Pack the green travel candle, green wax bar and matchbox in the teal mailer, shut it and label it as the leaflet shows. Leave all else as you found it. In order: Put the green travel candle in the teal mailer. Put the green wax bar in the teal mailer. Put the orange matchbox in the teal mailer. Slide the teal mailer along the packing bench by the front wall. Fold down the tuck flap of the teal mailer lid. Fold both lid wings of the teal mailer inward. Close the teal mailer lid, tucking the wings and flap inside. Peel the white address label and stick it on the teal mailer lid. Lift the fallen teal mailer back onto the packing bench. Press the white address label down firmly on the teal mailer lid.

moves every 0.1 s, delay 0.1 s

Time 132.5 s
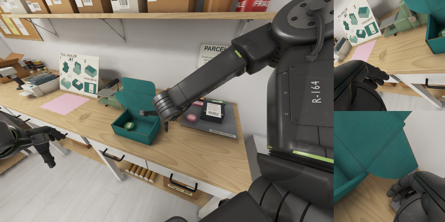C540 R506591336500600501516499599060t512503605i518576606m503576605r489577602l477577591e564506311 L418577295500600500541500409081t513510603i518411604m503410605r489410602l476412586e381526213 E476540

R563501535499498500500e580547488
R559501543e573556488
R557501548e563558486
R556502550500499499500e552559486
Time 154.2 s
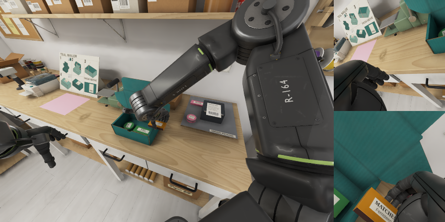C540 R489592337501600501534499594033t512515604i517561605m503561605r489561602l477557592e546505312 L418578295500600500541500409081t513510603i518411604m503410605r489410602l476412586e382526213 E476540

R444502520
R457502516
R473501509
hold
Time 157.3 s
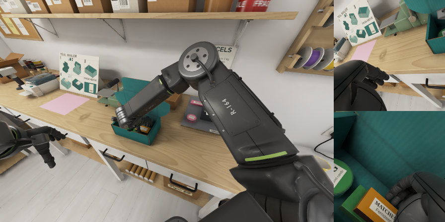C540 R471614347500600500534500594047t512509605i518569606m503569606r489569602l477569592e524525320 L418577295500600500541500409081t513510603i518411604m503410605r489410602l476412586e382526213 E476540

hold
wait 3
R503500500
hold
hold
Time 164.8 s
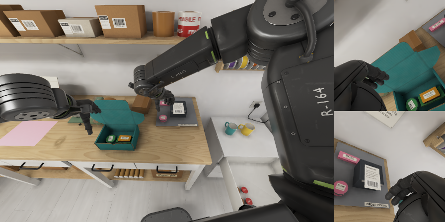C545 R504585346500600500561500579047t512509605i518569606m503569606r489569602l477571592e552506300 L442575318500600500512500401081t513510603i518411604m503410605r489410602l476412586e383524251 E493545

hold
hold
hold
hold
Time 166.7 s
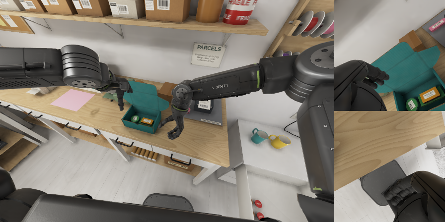C549 R501606314425563479566574484047t512509605i518569606m503569606r489569602l477571592e581532298 L462574330500600500490500400081t513510603i518411604m503410605r489410602l476412586e390523276 E506549

R470481487402582524500e547596477
R485483510391583520500e547596464
R500490532385582517500e541590455
R512498547387578515500e533578452
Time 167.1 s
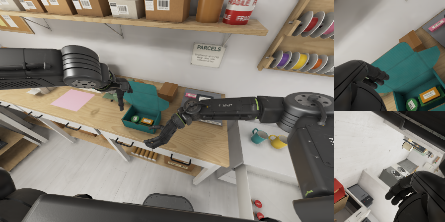C549 R484601306408531524478510403047t512509605i518569606m503569606r489569602l477571592e595560294 L462574330500600500490500400081t513510603i518411604m503410605r489410602l476412586e390523276 E506549

R521504553398571513500e524564455
R528507550411564512500e516550461
R534508544424559512500e510540467
R539508537433556512500
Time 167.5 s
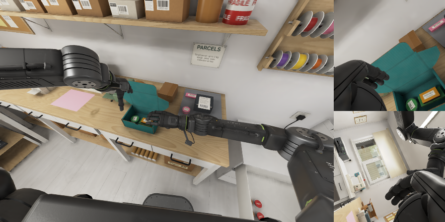C549 R489601322431561539431429489047t512509605i518569606m503569606r489569602l477571592e603581282 L462574330500600500490500400081t513510603i518411604m503410605r489410602l476412586e390523277 E506549

R544510529440554512500
R548512520446551512500
R550513511452548511500
R550514504458545510500
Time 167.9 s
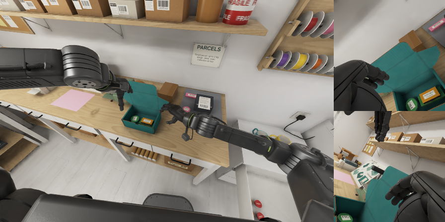C549 R502605332442577527458444571047t512509605i518569606m503569606r489569602l477571592e605590273 L462574330500600500490500400081t513510603i518411604m503410605r489410602l476412586e390523277 E506549

R548514499463542509500
R544513495469537508500e501513484
R538511493475532506500e501511487
R531509491480526504500e500509489
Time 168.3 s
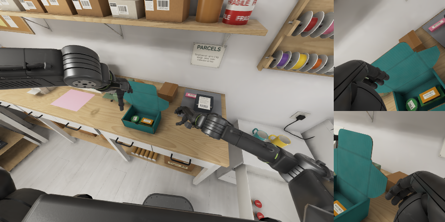C549 R515609333444581519497475597047t512509605i518569606m503569606r489569602l477571592e607594267 L462574330500600500490500400081t513510603i518411604m503410605r489410602l476412586e390523277 E506549

R523507492485520502500e500506493
R515504494490513501500e499504496
R508502496
R504500498498503500500
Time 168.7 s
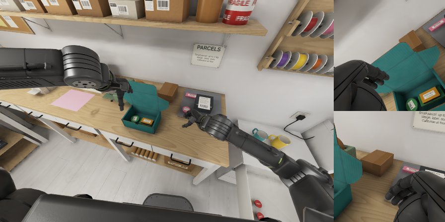C549 R525612331445582517526498596047t512509605i518569606m503569606r489569602l477571592e607597264 L462574330500600500490500400081t513510603i518411604m503410605r489410602l476412586e390523277 E506549

hold
hold
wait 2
L501501499499501499500
L503505499497503498500
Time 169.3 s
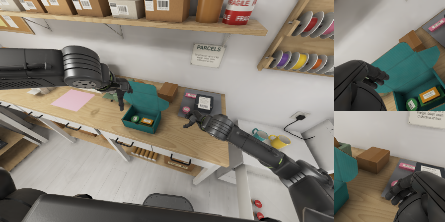C549 R526612330445582516529500596047t512509605i518569606m503569606r489569602l477571592e607597264 L462574330500600500490500400081t513510603i518411604m503410605r489410602l476412586e390523277 E506549

L506511499494505496500e498513506
L509518499491508493500e496521508
L511524499488511490500e494530509
L511529500486514486500e492536507
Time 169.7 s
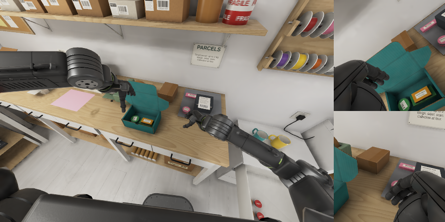C549 R526612331445582517529500596047t512509605i518569606m503569606r489569602l477571592e607597264 L464578330505600493484494401081t513510603i518411604m503410605r489410602l476412586e389526278 E506549

L510533501485514482500e490542504
L507536503486514479500e489545500
L501537506488511477500e488548495
L494538510492508476500e487546489
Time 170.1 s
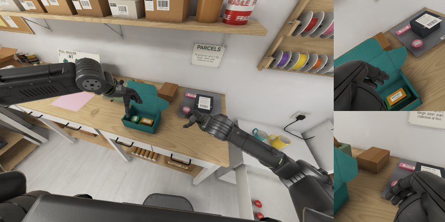C549 R526612330445582517529500596047t512509605i518569606m503569606r489569602l477571592e607597264 L468588330520595475467483407081t513510603i518411604m503410605r489410602l476412586e387538280 E506549

Re500501500 L485539513495504476500e487545483
L476541515499500478500e487540478
L467541516502496481500e488534475
L460541516504493485500e488526473
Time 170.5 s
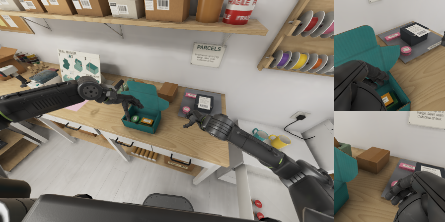C549 R526612330445582517529500596047t512509605i518569606m503569606r489569602l477571592e607597264 L465600334541585468458486410081t513510603i518411604m503410605r489410602l476412586e383551276 E506549

L457538514506491489500e490520474
L456535511506491494500e492516477
L459530508506491497500
L466524506505492499500
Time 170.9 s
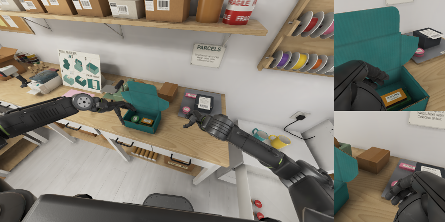C549 R526612330445582516529500596047t512509605i518569606m503569606r489569602l477571592e607597264 L452612339554581476465496407081t513510603i518411604m503410605r489410602l476412586e380559268 E506549

L475517504504494500500
L485509502
L493504500
hold
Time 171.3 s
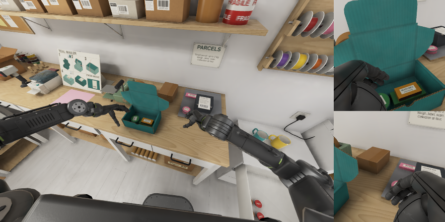C549 R526612330445582516529500596047t512509605i518569606m503569606r489569602l477571592e607597264 L444617340555581483471500404081t513510603i518411604m503410605r489410602l476412586e378560264 E506549

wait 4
L501498498
L502498498
hold
hold
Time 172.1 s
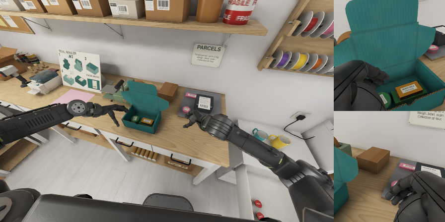C549 R526612330445582516529500596047t512509605i518569606m503569606r489569602l477571592e607597264 L444617340555582483471500404081t513510603i518411604m503410605r489410602l476412586e378560263 E506549

hold
L503513506t500497501i500503501m500503500r500503500l500502501
L505525514t500492501i500509501m500509500r500509500l500506503
L507534519500500501500t500488501i500512501m500512500r500512500l500508504
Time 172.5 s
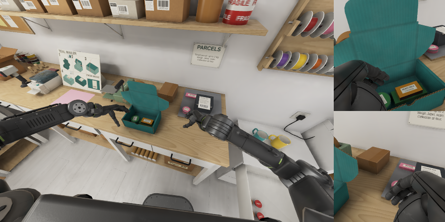C549 R526612331445582517529500596047t512509605i518569606m503569606r489569602l477571592e607597264 L444618341555582483471500404081t513510603i518411604m503411605r489411602l476413586e378560264 E506549

L507534519t500488500i500512500m500512500r500512500
L505524513t500489500i500511500m500512500r500512500l501506503
L503513506t500489500i500511500m500512500r500512500l501509502
Lt500487500i500511500m500512500r500512500l500513502
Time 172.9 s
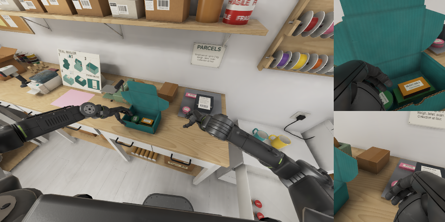C549 R526612330445582516529500596047t512509605i518569606m503569606r489569602l477571592e607597263 L446628346555582483470499404057t513496605i518427605m503426605r490425602l477421590e382566270 E506549

Lt500488500i500511500m500512500r500512500l500514501
Lt500491500i500505500m500505500r500505500l500510500
Lt500497500i500504500m500504500r500504500l500503500
Lt500501500m500501500l500503500
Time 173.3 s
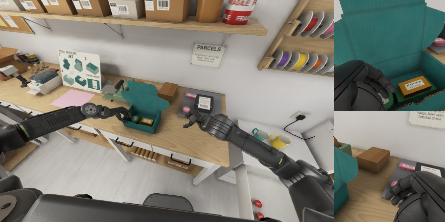C549 R526612330445582517529500596047t512509605i518569606m503569606r489569602l477571592e607597264 L446629347555582483471500404030t513481605i518439606m503439605r490439602l477438592e382567271 E506549

Lt500495499i500506499m500503499
L504504498t500498500i500502500m500501500
L509512496t500491498i500504499m500502499
L514519495t500497500i500504500m500504500r500505500l500504500
L516522494t500497500l500505500
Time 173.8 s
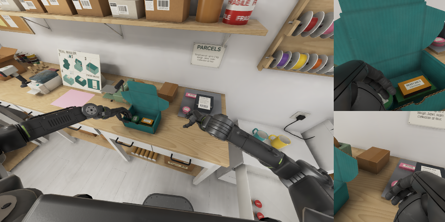C549 R526612330445582517529500596047t512509605i518569606m503569606r489569602l477571592e607597264 L447631347554582483471500404023t513478604i518443605m503441605r490441602l477439592e382568272 E506549

L515520495t500499501i500503501m500504501r500505500
L512516495t500498500i500504500m500504500r500505500l500506500
L509511496t500497500i500505500m500505500r500505500l500506500
Lt500496500i500506500m500505500r500505500l500506500
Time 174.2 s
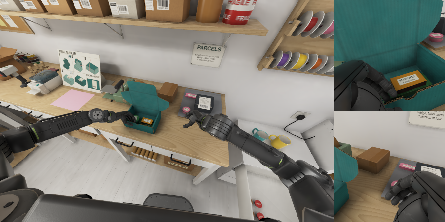C549 R526612330445582516529500596047t512509605i518569606m503569606r489569602l477571592e607597264 L451637346555582483471500404016t513475604i518447606m503446605r490446602l477444592e384571273 E506549

Li500505500m500505500r500505500l500506500
Lt500496500i500506500m500505500r500505500l500506500
Lt500496500m500505500r500506500l500505500
Lt500496500i500501499m500505500r500505500
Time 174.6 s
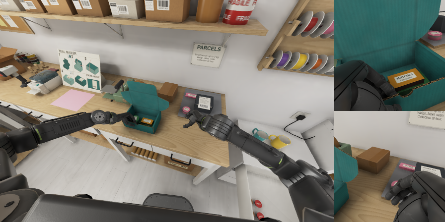C549 R526612330445582516529500596047t512509605i518569606m503569606r489569602l477571592e607597264 L452639345555582483471500404005t513471604i518454606m503453605r490453602l476453592e385571274 E506549

Lt500496500m500504500
Lt500496498i500505498m500501499l500505499
L505499497t501488495i499509497m500502498r500503499
L514499494t502481492i499513496m500504497r501504498
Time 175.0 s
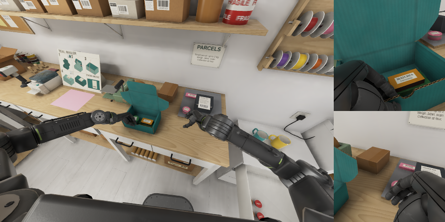C549 R526612330445582517529500596047t512509605i518569606m503569606r489569602l477571592e607597264 L452639345554582483471500404000t513469605i518455605m503456606r489456603l476457592e385571274 E506549

L523499491t502479491l502501500
L530500489
L535499487i498512494r500502499l501501500
L537499486i497513494
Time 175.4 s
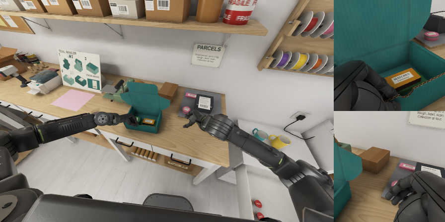C549 R526612330445582517529500596047t512509605i518569606m503569606r489569602l477571592e607597264 L458639343554582483471500404000t514468604i519457606m503457604r490458602l477459592e386571275 E506549

L538499485
L538499485
L537498486
L537499486
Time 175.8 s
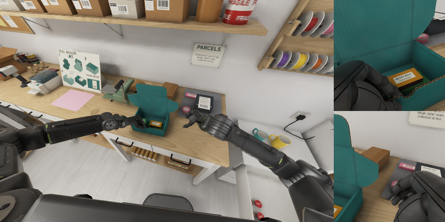C549 R526612330445582516529500596047t512509605i518569606m503569606r489569602l477571592e607597264 L467639340554582483471500404000t515469604i523458605m503458604r490459602l477460592e388573278 E506549

L537499486i493513494r500501500
L537499486
L537498486
L535499487
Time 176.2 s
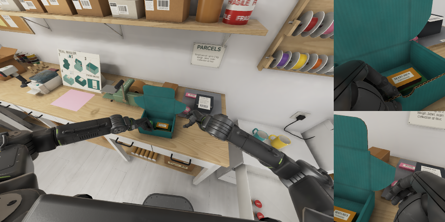C549 R526612330445582516529500596047t512509605i518569606m503569606r489569602l477571592e607597264 L480639335554582483471499404000t515468604i521458606m503458604r489459602l477460592e391579280 E506549

L532499488t500479491i495515493m501501500l500501500e515516508
L528499489
L520499491
L512499494
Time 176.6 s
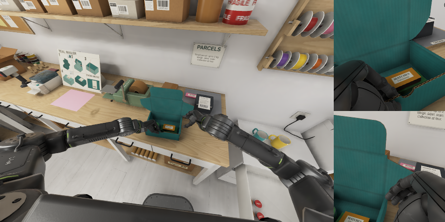C549 R526612330445582517529500596047t512509605i518569606m503569606r489569602l477571592e607597264 L490639332554582483471500404000t514468604i519457606m504457604r489459602l477461592e395585282 E506549

Lt500489496i498508497
Lt501500500i501500500m499500500r500500501
Lt500501500i501499500m500499500r500499500l500499500
Lt500501500i501497500m500498500r500498500l500497500
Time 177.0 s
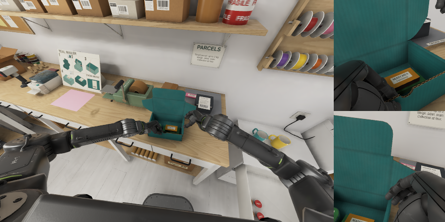C549 R526612330445582516529500596047t512509605i518569606m503569606r489569602l477571592e607597264 L493639331554582483471500404000t514469604i519457606m504457605r489459602l477461592e397586282 E506549

Lt500501499i500497500m500497500r500497499
Lt500502500m500497500r500496500l499496500
Lt500509499i500489500m500491500r500492500l499490500
Lt499511500i499487500m500489500r500488500l499482501
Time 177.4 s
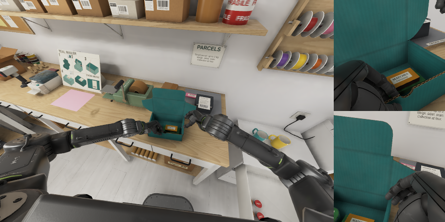C549 R526612330445582517529500596047t512509605i518569606m503569606r489569602l477571592e607597264 L493639331554582483471500404005t514471604i520453606m504454605r489456602l477458592e397586283 E506549

Lt499508500i499490499m500489500r500491500l500485500
Lt499503501r500492500
Li499499500m500497501r500495500l501496499
hold
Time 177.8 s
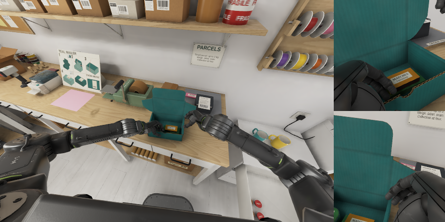C549 R526612330445582516529500596047t512509605i518569606m503569606r489569602l477571592e607597264 L493639331554582483471500404025t513480604i519442605m504443605r489445602l476442592e397586282 E506549

L498495500
L492488501
L487480503
L483474504
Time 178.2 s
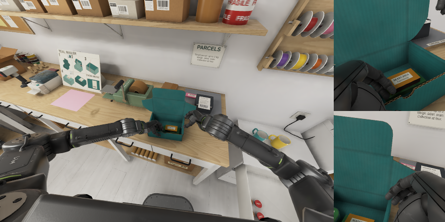C549 R526612330445582516529500596047t512509605i518569606m503569606r489569602l477571592e607597264 L493638331554582483471500404026t513480605i518442606m504441606r489441602l477439592e396585282 E506549

L481470505
L479467505
L479466505
L480468505
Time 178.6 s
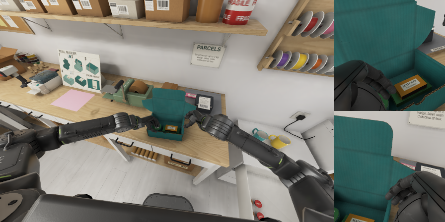C549 R526612330445582517529500596047t512509605i518569606m503569606r489569602l477571592e607597264 L487629333554582483471500404026t513480605i518442606m504441606r489441602l477439592e392579281 E506549

L485475503
L491485502
hold
hold
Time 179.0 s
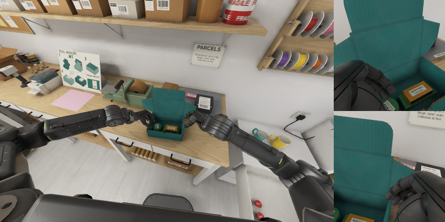C549 R526612330445582517529500596047t512509605i518569606m503569606r489569602l477571592e607597264 L482621334554582483471500404026t513480605i518442606m504441606r489441602l477439592e388573279 E506549

hold
hold
R488508504500498500500t500506500i500495500m500494500r500494500l500495500 L502492502502499500500
R477518509500496500500t500511500i500490500m500489500r500490500l500490500 L505483507505498501500
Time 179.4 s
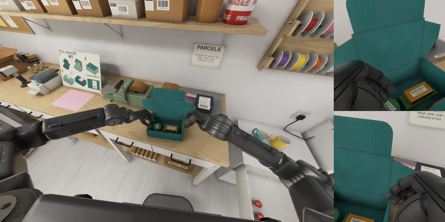C549 R526612330445582516529500596047t512509605i518569606m503569606r489569602l477571592e607597264 L481621334554582483471500404026t513480605i518442606m504441606r489441602l477439592e388572279 E506549

R466532505500493500500t501504500i500499500m500499500r500495500l500495500 L509469515508498502500
R463540497500491501500t501510498i500495499m500497499r500495500l500494500 L513458521511497503500
R468541486500491501500t500502500i500496500m500497500l500498500e484518495 L516449525514496503500e512491520
R477535480501492501500t500503499i500495499m500497499l500497500 L518443527516496503500
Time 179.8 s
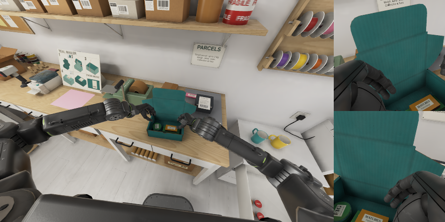C549 R516622332444582512522500598031t513519604i518563605m503563605r489561602l477563592e601602266 L484611340553584491473507404026t513480605i518442606m504441606r489441602l477439592e389571281 E506549

R487523482t500508499i500493499m500496500 L519440529516496503500
R494512488500497500500t500501500i500498500m500499500 L520439529517496503500
Rt500506499i500496500m500498500 L520439530516495503500
Rt500496501i500502500 L519440531517495504500
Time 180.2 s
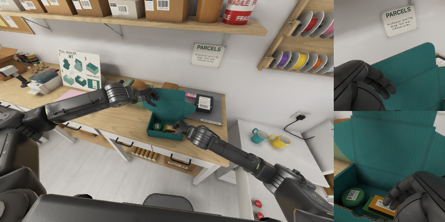C549 R511629327443582509516500599022t513524604i518557605m503559605r489559602l477561592e598606263 L489593350550586508477523405026t513480605i518442606m504441606r489441602l477439592e394568289 E506549

Ri500502500 L519444531517495504500
L519454529517496504500e526488525
L515479521513497502500
L509503512508498501500
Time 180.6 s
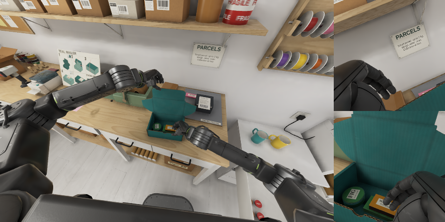C549 R511630327443582509516500599025t513521604i518558605m503558605r489559602l477561592e598606263 L495577360545585526480538410026t513480605i518442606m504441606r489441602l477439592e401565297 E506549

L504514504
hold
hold
hold
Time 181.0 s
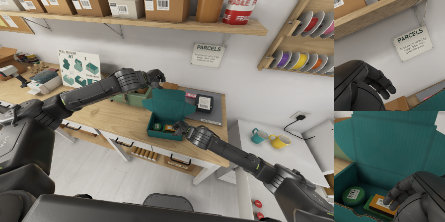C549 R511629327443582509516500599025t513520604i518558605m503558605r489559602l477561592e598606263 L497580362545584530481542411026t513480605i518442606m504441606r489441602l477439592e404566298 E506549

hold
hold
R494508500 L499509499
R488516501t500503500i500498500m500498500r500497500l500498500 L499518499t500495500i500504500m500503500r500503500l500503500
R484522501t500505500i500496500m500496500r500494500l500495500 L499524499t500492500i500507500m500506500r500505500l500505500
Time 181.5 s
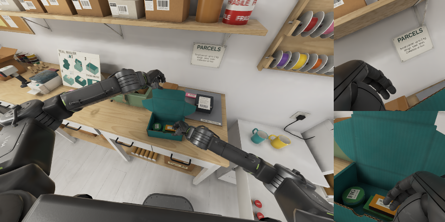C549 R511630327443582509516500599025t513520604i518558605m503558605r489559602l477561592e598606263 L497580362545584530481542411026t513480605i518442606m504441606r489441602l477439592e404567298 E506549

R484523501t500505500i500496500m500496500 L499524499l500505500
R487519501501501500500t500504500i500496500m500496500r500494500l500495500 L499521499t500493500i500507500m500506500r500505500l500505500
R490514500t500504500i500495500m500496500r500494500l500494500 L500516498t500494500i500507500m500506500r500505500l500505500
Rt500504500m500496500r500494500l500494500 L500510498t500494499i500507499m500506499r500505500l500505500
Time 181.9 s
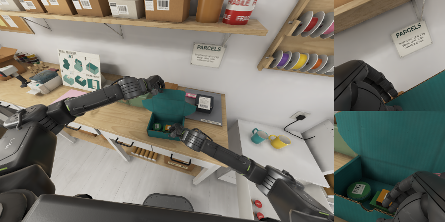C549 R506637328443582509516500599016t513525604i518554605m503554605r489553602l477556592e593610263 L496588362545584530481542411012t513472605i518449606m504448606r489446602l477445592e404571297 E506549

R497503499t500504500i500495500m500495500r500494500l500494500 Lt500493499i500508499m500506499r500505500l500505500
R499501499t500504500i500495500m500495500r500494500l500494500 Lt500498500i500502500m500505500r500505500l500505500
Rt500504500i500495500m500495500r500494500l500494499 Lm500504500r500505500l500505500
Rt499505500i500495500m500495500r500499499 Lt500495498i499506498m500499500r500507500l500507500
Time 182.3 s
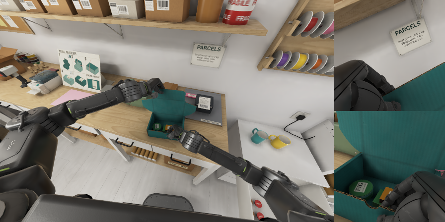C549 R505639328443582510517500599006t513530605i518548605m503548605r489546603l477548592e591611262 L496590362545584530481542411002t513468605i518453607m504455605r489453602l477451592e403572297 E506549

Rt499505500i500495500m500495500 Lt501487495i499510496m500501498r500507500l500507500
Rt500503499i500498500m500499500r501497499l500498500 L501500499t501480492i499513495m500503498
Rt501511495i500495497m500498498r501498499l501500500 L501500498501500500500t502478490i499514494m500504498r501504498l501502500
Rt502518492i499491495m501496497r501497499l501499500 L500500495505500499500r501504498l502502499
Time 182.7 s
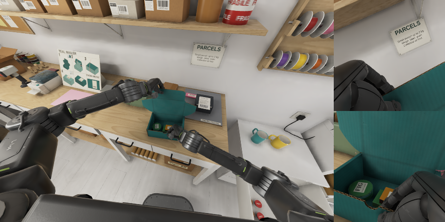C549 R505639328443582510517500599000t513532605i518545606m503545606r489545602l476545592e591611262 L496590362545584530481542411000t513467605i518455606m504456604r489459603l476458592e403572296 E506549

Rt502521491i499490495m501495497r500496498 L499501492510500498500
Rr500497499 L498503487516500496500t500479491l501502499
Ri499490496 L498504483520500495500i496513495l500501500e491525480
Rl500498499 L498507481523500495500e491531476
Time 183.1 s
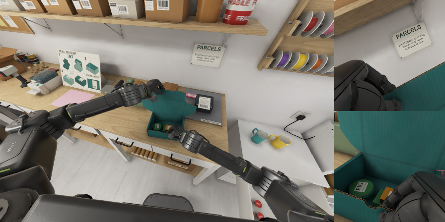C549 R504639328443582510517500599000t513534604i517544605m504545605r489545602l477545592e591611262 L496591361546581537481549415000t514467605i521455606m504456604r489459602l477458592e402575294 E506549

L498510481525500494500e494536473
L498514481525500494500
L497517481525500494500
L497522482523500495500
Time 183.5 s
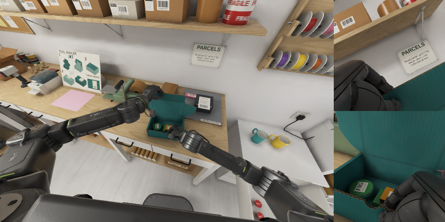C549 R504639328443582510516500599000t513534604i517545605m504545605r489545603l476545592e591611263 L495592356550566555484570430000t514466604i517454606m504456604r489459603l476458592e399585287 E506549

L498526483520500495500t500485494i499511496m500503499l501502499
L500527485514500497500t500496499i500504499m500501500r501502499l500501500
L501526488508500498500t500502500i500499500m500501500r500501499l500501500
L503521490t500502500i500498500m500500499r501501499l500499500
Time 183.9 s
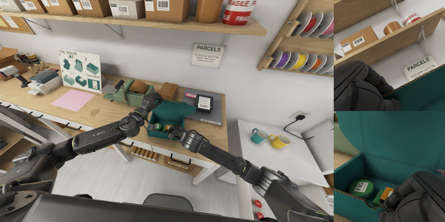C549 R505639328443582510516499599000t513534604i517545605m504545605r489545603l476545592e591611263 L494597351553550569488585448000t514466605i517454606m503455605r488456604l476457593e400597277 E506549

L505517491t500501499i500496500m500499499r501501499l500498500e505511491
L505515491500500499500t501501499i500496500m500497499r501500499l500497500e504509494
L505515491t501504499i500493500m500494500r500498498l501494499e504508495
L504515492t500510499i500490499m500488500r500491498l502483498e504508494
